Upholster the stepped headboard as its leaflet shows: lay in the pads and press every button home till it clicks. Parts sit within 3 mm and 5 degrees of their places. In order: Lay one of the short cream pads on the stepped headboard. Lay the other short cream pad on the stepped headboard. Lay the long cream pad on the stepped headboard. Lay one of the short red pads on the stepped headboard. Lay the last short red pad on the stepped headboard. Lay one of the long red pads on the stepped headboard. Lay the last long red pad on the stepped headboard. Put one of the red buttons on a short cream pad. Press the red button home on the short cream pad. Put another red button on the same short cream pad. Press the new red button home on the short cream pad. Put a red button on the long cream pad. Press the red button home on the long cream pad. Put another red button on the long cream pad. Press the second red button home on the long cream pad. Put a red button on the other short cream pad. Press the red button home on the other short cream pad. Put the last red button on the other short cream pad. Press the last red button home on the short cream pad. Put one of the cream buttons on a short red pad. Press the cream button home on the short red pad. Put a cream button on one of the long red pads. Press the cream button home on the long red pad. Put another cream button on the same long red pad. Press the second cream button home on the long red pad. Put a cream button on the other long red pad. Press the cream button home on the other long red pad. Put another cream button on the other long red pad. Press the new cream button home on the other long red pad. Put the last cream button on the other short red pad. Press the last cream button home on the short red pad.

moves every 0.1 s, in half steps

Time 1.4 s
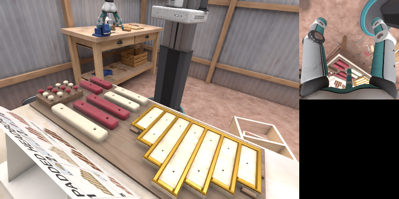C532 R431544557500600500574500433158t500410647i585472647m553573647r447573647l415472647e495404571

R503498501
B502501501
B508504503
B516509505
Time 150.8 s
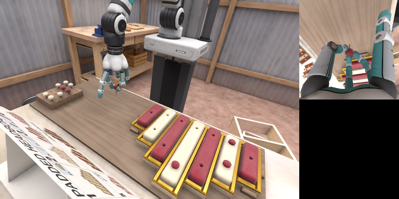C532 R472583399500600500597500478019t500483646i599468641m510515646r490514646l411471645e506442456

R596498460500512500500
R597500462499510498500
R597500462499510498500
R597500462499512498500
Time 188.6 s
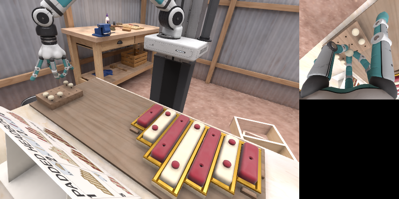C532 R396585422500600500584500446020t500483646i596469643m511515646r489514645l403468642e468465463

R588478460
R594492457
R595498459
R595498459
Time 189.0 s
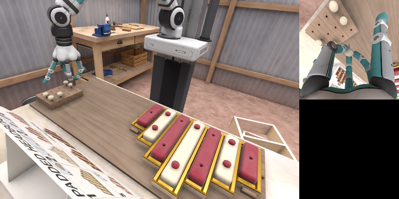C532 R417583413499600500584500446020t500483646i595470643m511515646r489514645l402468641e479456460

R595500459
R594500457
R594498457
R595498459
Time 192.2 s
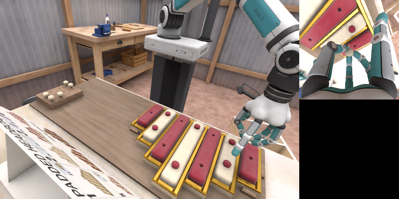C532 R588583334500600500584500446020t500482646i595470643m511514646r490514646l401468641e556476423

R550508478m494493495r504495497
R530508488
R512504497
hold
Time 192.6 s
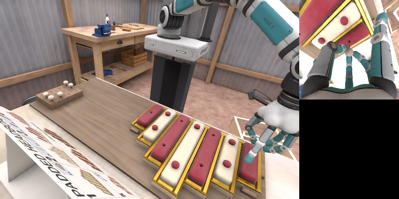C532 R594585332500600500584500446019t500482646i595470643m511514646r490514646l401468641e560483420

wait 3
R499496503
hold
R499496503
hold
hold
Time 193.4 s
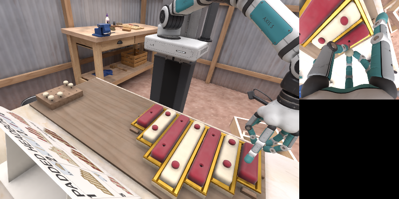C532 R594585332500600500584500446019t500482646i595470643m511514646r490514646l401468641e560483420

R500510500
R501522497
R500528500
R499526503
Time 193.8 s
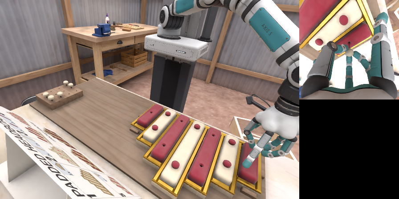C532 R594590331500600500584500446019t500482646i595470643m511514646r490514646l401468641e561486419

R498524504
R498526504
R499524503
R501518502
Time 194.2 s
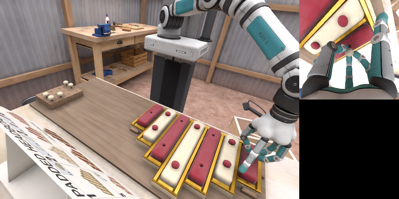C532 R594596331500600500584500446019t500482646i595470643m511514646r490514646l401468641e561489418

R499516503
R498514504
R498510504
R499506503t500506498i504498498m496495497r503496498l499500499
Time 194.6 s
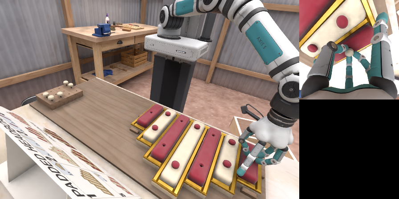C532 R594599331500600500584500446019t500482646i595470643m511514646r490514646l402468641e561491418

Rt500502499i501499499m499498499r501499499l499500500
Rt500500499i499500500m500501500r500501500
Rt500499499i497501502m500501500r500501500
Ri497501502m500501500r500501500l499500500
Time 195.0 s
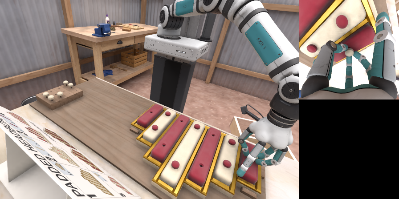C532 R594599331500600500584500446023t500481646i595469643m512516646r489515646l401468641e561492417

Rt500499500i497501502m501501500r499501500l501500501
Rt500498501i504499498m502502500r498502500l498499499
hold
Rt500498500i508498494m501501500l494498496
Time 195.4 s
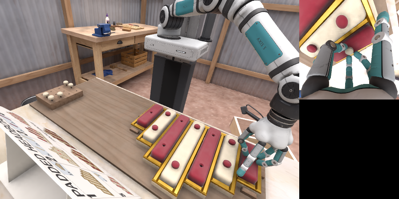C532 R594599331500600500584500446027t500479646i596469642m513518646r487517646l401468640e561492417

R498488504t500498500i506498496r499501500l491497493
R497478507t500501501i516495487m499500501r500500501l487496489
R497478507t500504501m498497501r502497501
R498484504t500505500m497497500
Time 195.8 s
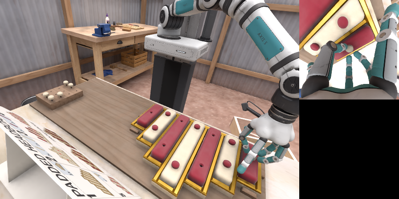C532 R594596332500600500584500446025t500480647i608465634m512517647r488517647l388464630e561489418

Rt500506500m497495500r503496500
R499498503t500501499m499499499r501499499
R499500503t500504498i502499498m498496498r503496498l502501501
R499504503t500502500i503499497m499498500r501498500l500501500
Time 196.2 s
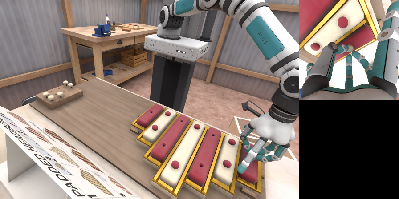C532 R594596332500600500584500446016t500485646i610465632m510513646r491513646l389464630e561489418

R499508503t500501500m500499500r500499500l499500500
R499510503t500504498i502499498m498497498r502497498l501500501
R499510503t500500501i503499497m499500500r501499500l500499500
R499510503t500501500m499500500r501499500
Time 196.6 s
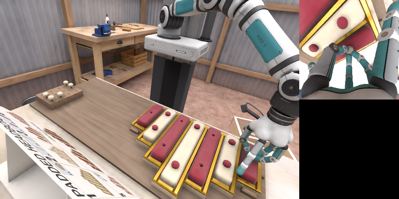C532 R594598332500600500584500446013t500487646i610464632m509512646r491512646l389464631e561490418

R499512503t500503499i501500499m498497499r502498499l500500499
R499514503i499500501l502501502
Rt500503498i498500502l504502504
Rl506502505
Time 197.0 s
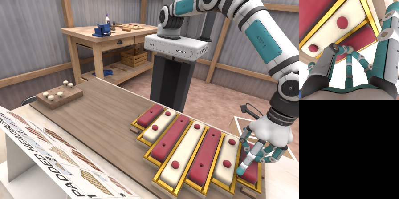C532 R594598332500600500584500446012t500487645i608465633m509512646r492511645l390464632e561491418

Ri498501501l503501503
hold
R498508504i498501502l502501501
R494490506i495502504l501500501
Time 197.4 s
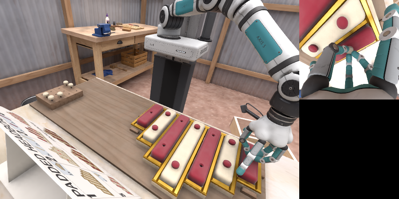C532 R594598332500600500584500446012t500487645i606466635m509512646r492511645l395466636e561491418

R485470510t500503499i496501503m499498499r501499499
R454458525t500499500i499500500m500499499r500499499l499500499
R424460541t500494502i506498495m502503501r498503501l497499497
R407474552t500490502i508497493m505507502r495507502l496499497
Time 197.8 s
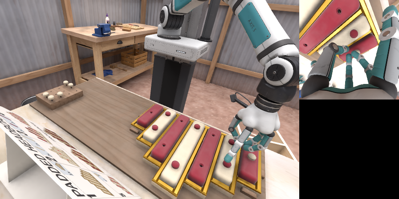C532 R582591338500600499584499446013t500485645i606466635m509512645r491511645l396466637e556478421

R401490553t500491501i508498494m504507501r495507501l492497493
R401498553i505498496m503505501r496505501
R403498552l496499497
R401498553t500499501i501500499l498499498
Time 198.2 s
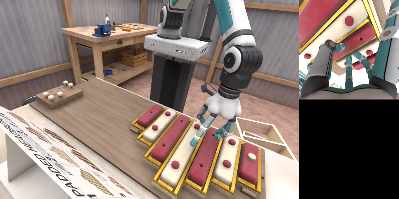C532 R560590349501600499584499446028t500478646i612463630m513517647r487517646l389464631e546464427

R401498553r500501500
R401498553l498499498
R400498552i502499498l499500499
R400498552
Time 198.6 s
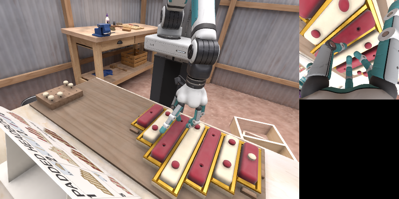C532 R538590361501600499584499446028t500477647i612464630m513518647r487518646l388463630e535456433

R403498552
R403498552i501500499
R401498553
R401500553
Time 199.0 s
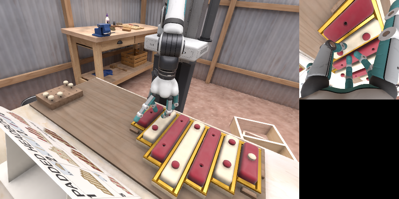C532 R516590372501600499584499446028t500477647i612464630m513518647r487518646l387463629e525451438

R401500553
R400498552i502499498
R402498551
R403498552
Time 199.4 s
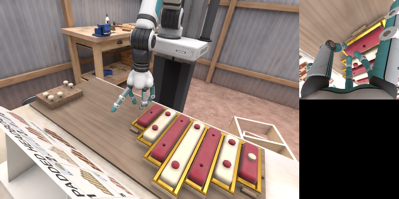C532 R494590383501600499584499446028t500477647i613463629m513518647r487518646l387463629e515448443

R401500553i500500499
R400500552
R401498553
R401498553
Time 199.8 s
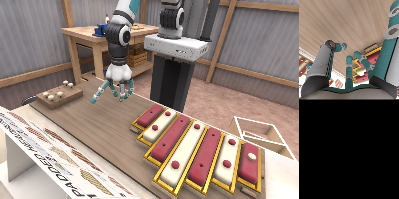C532 R475590394501600499584499446028t500477647i612464629m513518647r487518646l387463629e504447449

R403500552i500500501
R402500551
R400500552i500500501
R401500553
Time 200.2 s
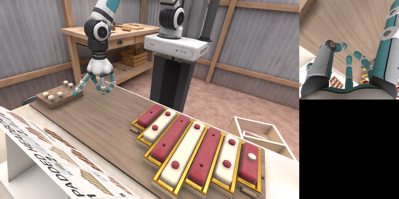C532 R450590406501600499584499446028t500477647i613463629m513518647r487518646l387463629e494449454

R401498553
R400498552i501500499
R402500551
R403500552
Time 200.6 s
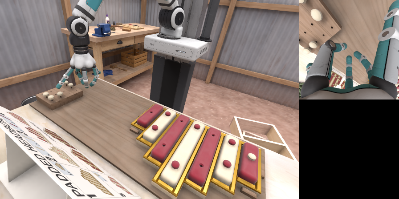C532 R428590418501600500584499446028t500477647i611464631m513518647r487518646l387463629e483452459

R401500553i502499498
R400500552
R402500551
R411502547
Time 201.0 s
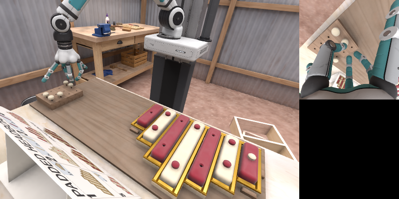C532 R406590429501600500584499446028t500477647i613463629m513518647r487518646l387463629e473459464

R423506542
R444510531
R466510517
R484506508
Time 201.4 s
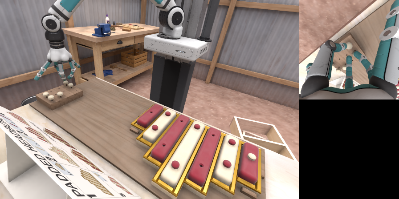C532 R395592434500600500584499446028t500477647i613463629m513518647r487518646l387463629e466464467

hold
hold
hold
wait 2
R501502502
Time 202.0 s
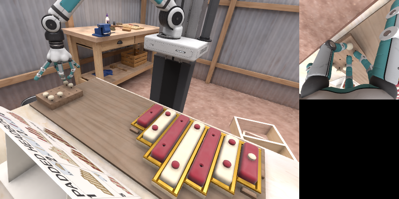C532 R395592434500600500584500446028t500477647i613463629m513518647r487518646l387463629e466465467

hold
R500500500
hold
hold
R498514501
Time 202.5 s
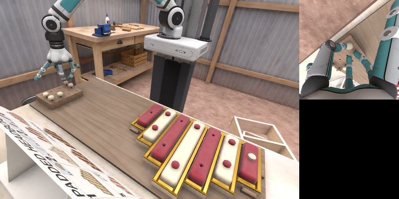C532 R395593434500600500584500446028t500477647i613463629m513518647r487518646l387463629e466465467

R498530501
R498532501
R498526501
R499518503
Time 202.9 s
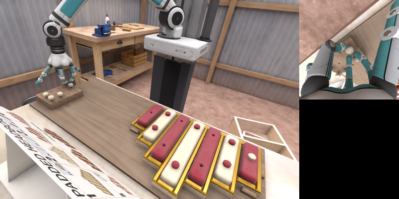C532 R395599434500600500584500446028t500477647i613463629m513518647r487518646l387463629e464468466

R499510503
hold
hold
Rt500502500m499499500r500499501
Rt500505500m497497500r502497501
